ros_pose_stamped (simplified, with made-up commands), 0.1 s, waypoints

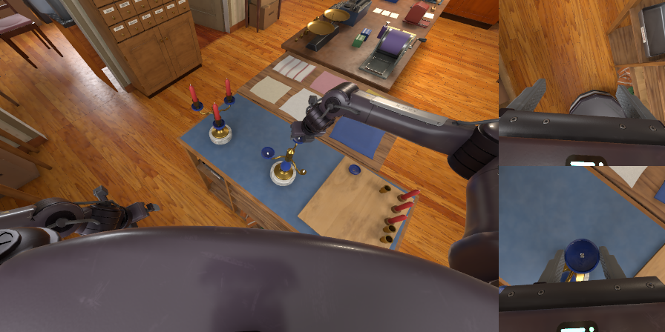R 594 -162 960, 37 5 -93, 12 -99 0, 53. L 233 394 922, 25 18 -95, 57 -82 0, 110. Base. Camera 120 7 1542, 48 4 -88, 8 -100 0
right_pose: {position: {x: 0.5935, y: -0.1622, z: 0.9597}, orientation: {x: -0.980, y: -0.059, z: -0.192, w: 0.012}}
right_gripper: {position: 0.0529}
left_pose: {position: {x: 0.2330, y: 0.3937, z: 0.9222}, orientation: {x: -0.942, y: -0.297, z: -0.148, w: 0.049}}
left_gripper: {position: 0.1100}
base: {forward: 0.0000, left: 0.0000, turn_left: 0.000}

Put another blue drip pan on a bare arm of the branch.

right_pose: {position: {x: 0.5936, y: -0.1621, z: 0.9599}, orientation: {x: -0.979, y: -0.057, z: -0.195, w: 0.009}}
right_gripper: {position: 0.0689}
left_pose: {position: {x: 0.2332, y: 0.3933, z: 0.9223}, orientation: {x: -0.942, y: -0.297, z: -0.148, w: 0.050}}
base: {forward: 0.0000, left: -0.0001, turn_left: 0.001}
